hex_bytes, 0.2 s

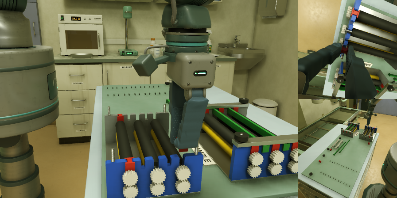R 57 175 365, 0 100 3, -19 -3 98, 16. Base. Camera 296, 0 28 96, 100 -1 0

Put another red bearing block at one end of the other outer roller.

7FF81A802800800800E3C800800800
